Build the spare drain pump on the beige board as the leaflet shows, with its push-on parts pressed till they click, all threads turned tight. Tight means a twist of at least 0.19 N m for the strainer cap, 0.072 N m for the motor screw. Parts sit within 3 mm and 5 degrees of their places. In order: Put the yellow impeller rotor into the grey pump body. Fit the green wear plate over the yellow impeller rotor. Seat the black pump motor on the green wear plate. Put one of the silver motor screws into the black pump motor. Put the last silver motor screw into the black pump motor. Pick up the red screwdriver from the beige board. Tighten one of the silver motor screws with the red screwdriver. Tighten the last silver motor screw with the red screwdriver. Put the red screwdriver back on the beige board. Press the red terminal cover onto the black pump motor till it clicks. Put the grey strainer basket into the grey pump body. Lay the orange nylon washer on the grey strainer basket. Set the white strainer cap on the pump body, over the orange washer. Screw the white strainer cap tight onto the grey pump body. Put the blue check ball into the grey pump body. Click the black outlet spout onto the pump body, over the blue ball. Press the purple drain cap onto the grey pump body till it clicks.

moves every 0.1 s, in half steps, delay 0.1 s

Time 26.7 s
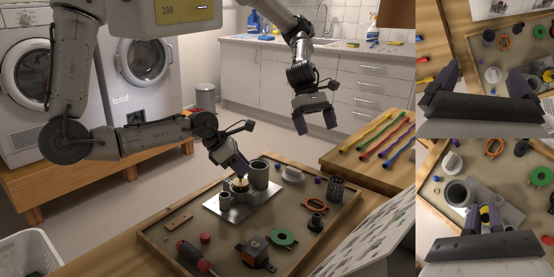C526 R524615427564577498498500400018e421571395 L582598451520580443405500467094e590539554

R500510500
R500510500
R500510500
R500510500
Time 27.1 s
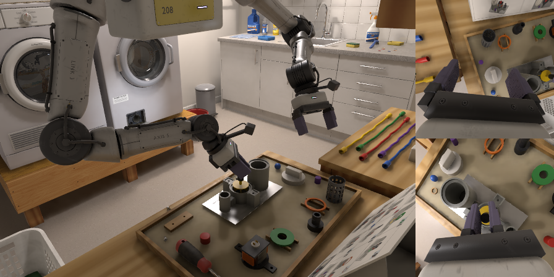C526 R524617427564577498498500400018e421571395 L582598451520580443405500467094e590539554

R500510500
R500510500
R500512500
R500512500
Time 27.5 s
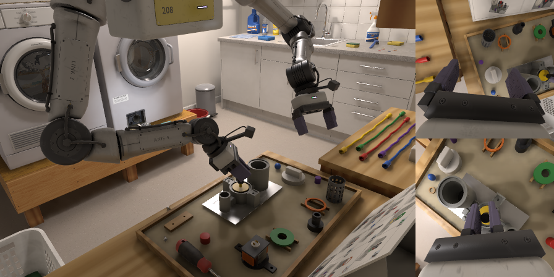C526 R524619427564577498498500400018e421571395 L582598451520580443405500467094e590539554

R500510500
R500510500
R500510500
R500512500
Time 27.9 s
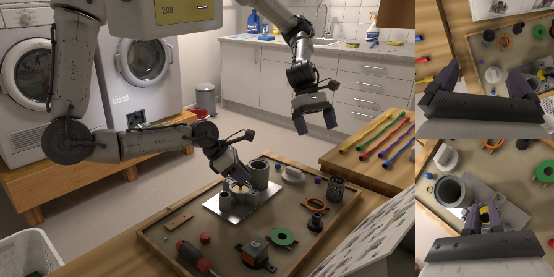C526 R524622427564577498498500400018e421571396 L582598451520580443405500467094e590539554

R500510500
hold
R500502500
hold
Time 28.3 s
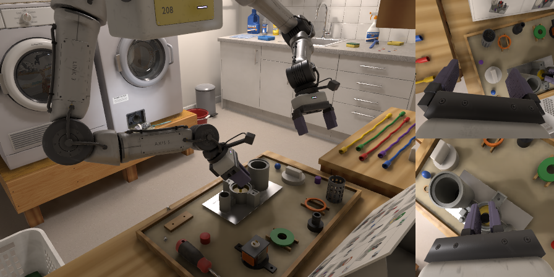C526 R524624427564577498498500400018e421572396 L582598451520580443405500467094e590539554

hold
R500500500500500500510
hold
hold
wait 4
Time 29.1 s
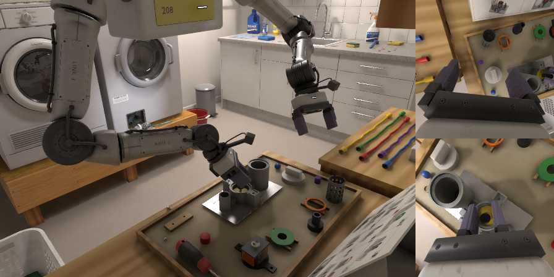C526 R524624427564577498498500400028e421572396 L582598451520580443405500467094e590539554

hold
R502476494501502503540
R505454485504506506540
R515462465508512513532e520494480
R522486450511518523500e536496481
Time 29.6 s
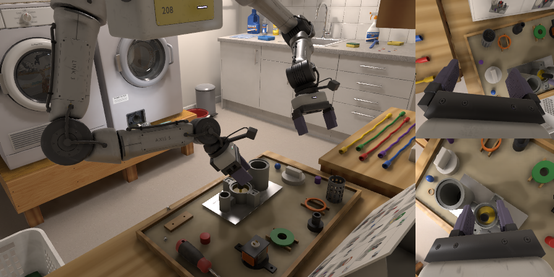C526 R526617424560580498493502400055e423570393 L582598451520580443405500467094e590539554

R524500445513520528500
R525502441513522528500
R523504440514522526500
R525504443512522526500
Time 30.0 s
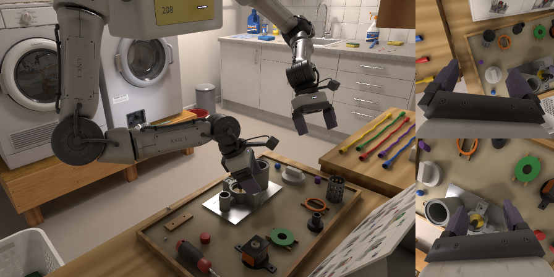C526 R531618412543590498477509403069e433569389 L582598451520580443405500467094e590539554

R523504440510524527500
R523502442509524529500
R523502442507524528500e557494495
R523502442505524527500
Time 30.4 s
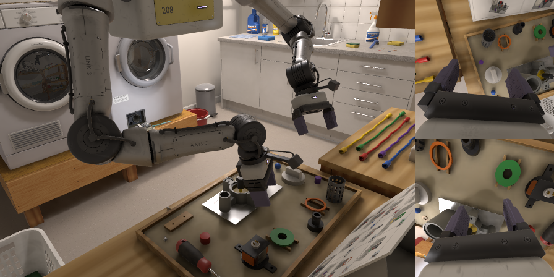C526 R536618399524597499459509409069e444567386 L582598451520580443405500467094e590539554

R523502442505526527500
R523504442503526527500
R520526450504522525500
R516548461503516520500
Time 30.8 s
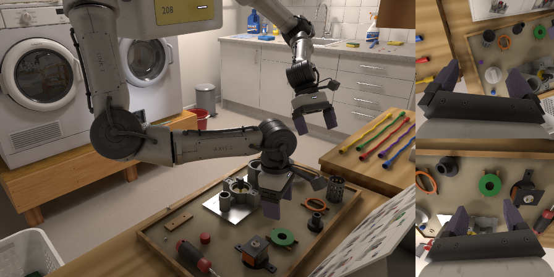C526 R540621388505600500442502419069e457565385 L582598451520580443405500467094e590539554

R508554477
R503546492499504502500
R498528499
hold
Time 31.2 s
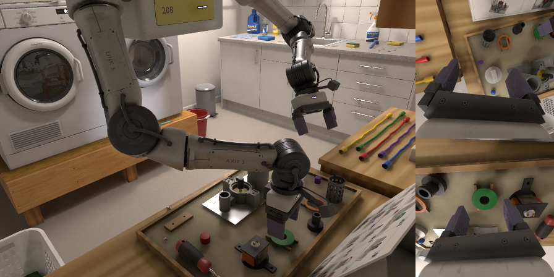C526 R541630385500600500438500421069e462565388 L582598451520580443405500467094e590539554

hold
hold
R499518502500498500505
R499534502
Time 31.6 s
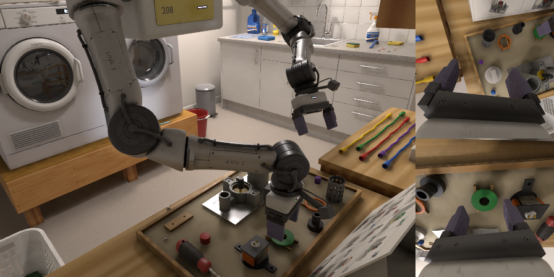C526 R542630385500600500438500421069e462565388 L582598451520580443405500467094e590539554

R499538502
R502530501
R500516500
R500506500
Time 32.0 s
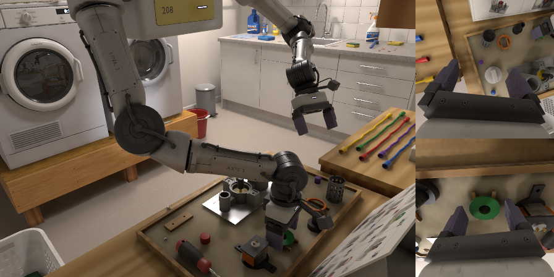C526 R542638385500600500439500421074e464565390 L582598451520580443405500467094e590539554

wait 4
R500500500500500500480
hold
hold
hold
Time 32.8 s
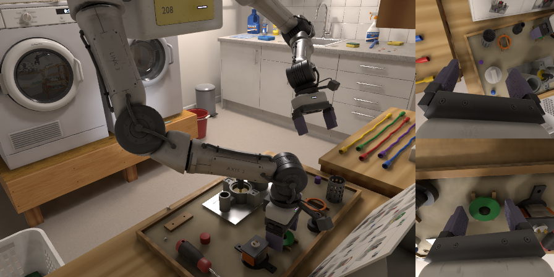C526 R542638385500600500439500421073e464565390 L582598451520580443405500467094e590539554

hold
hold
hold
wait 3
R493476513500502500500
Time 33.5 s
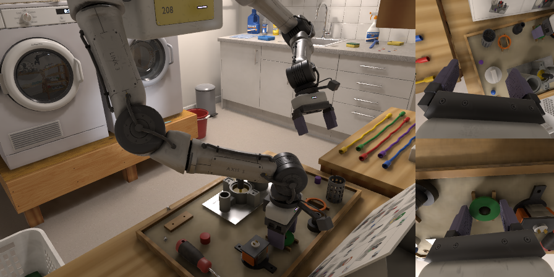C526 R542638385500600500439500421057e464565390 L582598451520580443405500467094e590539554

R485454529500506500500
R472450556499508502500
R462458578499508502500e451524519
R454462594500508500500
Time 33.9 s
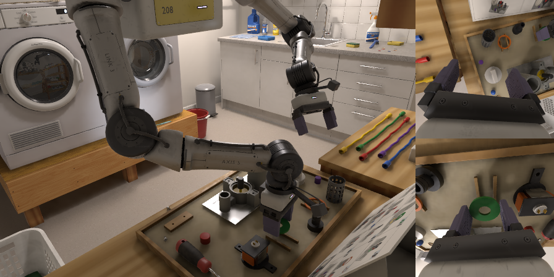C526 R538629393500600500436500423056e456568391 L582598451520580443405500467094e590539554

R453462596500508500500
R454460594500508500500
R454460592502508501500
R456464588502508501500
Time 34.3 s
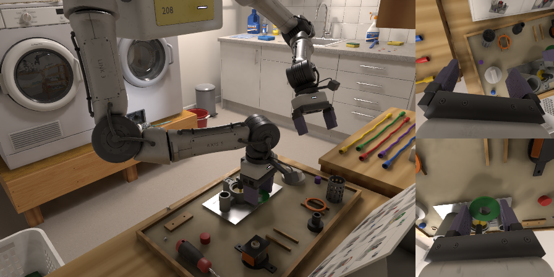C526 R529622410500600499432500427056e449572395 L582598451520580443405500467094e590539554

R462470582500508500500e475518540
R475496557e483514534
R487520529e490508522
R496522505
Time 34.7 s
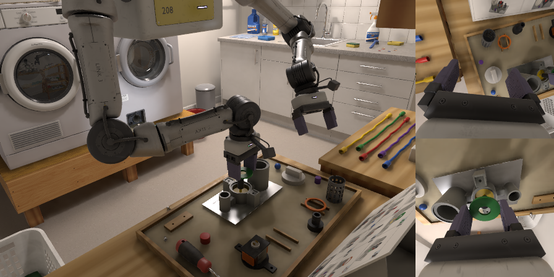C526 R521618427501600500428500430056e443575403 L582598451520580443405500467094e590539554

R497510501
R500502500502500501500
hold
hold
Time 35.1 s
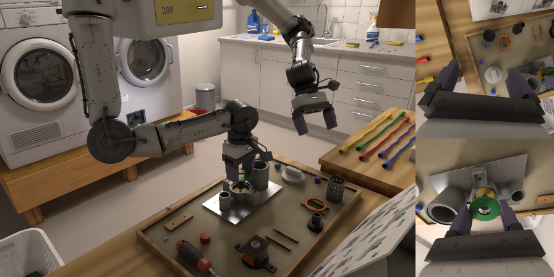C526 R521620428500600500428500430056e443575403 L582598451520580443405500467094e590539554

hold
R500502500
R500504500
R500506500497500501500
R500510500
